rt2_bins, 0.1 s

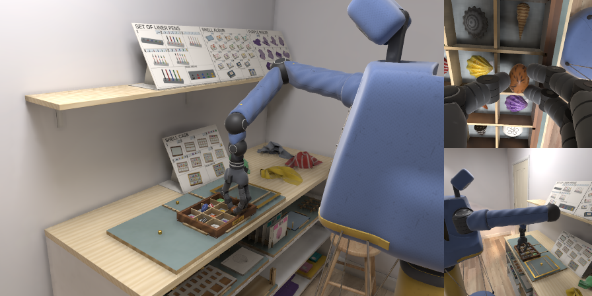R 586 -101 78, 0 1 -100, -99 11 0, 18, tips 0 -21 176, 15 20 178, -15 19 178. Base. Camera -80 1105 772, 50 -81 -30, -85 -53 3

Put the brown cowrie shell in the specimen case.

0 129 128 128 128 128 128 250 128 128 128 128 129 128 128 128 128 128 128 128
